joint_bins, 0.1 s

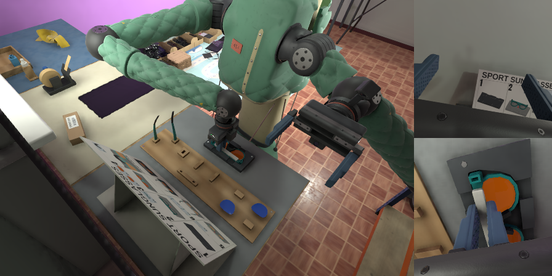R joints 91 8 -95 118 89 -85 17, 477 205 31, 0 -1 -100, -100 -7 0, 12. L joints 6 69 27 138 42 -62 -138, 626 496 393, 100 2 -9, 2 -100 0, 110. Torso joints 459. Camera 923 553 719, -48 -45 -75, -72 69 5

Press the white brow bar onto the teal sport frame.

128 128 128 128 128 128 128 0 128 128 128 128 128 128 128 255 128
